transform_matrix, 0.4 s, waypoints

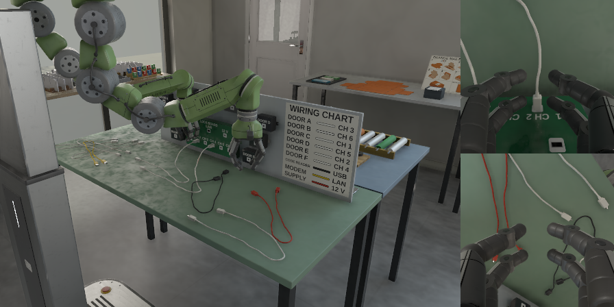R 350 -506 187, 0 1 -100, -72 69 0, 24, tips 18 -20 147, 18 20 146, -18 20 146, -18 -20 147. L 562 -10 109, 6 0 -100, 5 100 0, 24, tips 19 20 147, 18 -20 146, -18 -21 147, -18 20 147. Base. Camera -519 -1181 665, 71 60 -37, 65 -76 0
right matrix: -0.695 -0.719 0.001 0.350 -0.719 0.695 0.005 -0.506 -0.004 0.003 -1.000 0.187; gripper: 0.024; thumb: 0.018 -0.020 0.147; index: 0.018 0.020 0.146; middle: -0.018 0.020 0.146; ring: -0.018 -0.020 0.147
left matrix: -0.997 0.050 0.060 0.562 0.050 0.999 -0.001 -0.010 -0.060 0.002 -0.998 0.109; gripper: 0.024; thumb: 0.019 0.020 0.147; index: 0.018 -0.020 0.146; middle: -0.018 -0.021 0.147; ring: -0.018 0.020 0.147
base: 0.000 0.000 0.000

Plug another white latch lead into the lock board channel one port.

right matrix: -0.699 -0.715 0.000 0.350 -0.715 0.699 -0.001 -0.506 0.001 -0.001 -1.000 0.187; gripper: 0.025; thumb: 0.018 -0.021 0.147; middle: -0.018 0.021 0.146; ring: -0.018 -0.021 0.147
left matrix: -0.996 0.050 0.077 0.502 0.050 0.999 -0.004 0.032 -0.077 0.000 -0.997 0.143; index: 0.018 -0.021 0.146; ring: -0.018 0.021 0.147
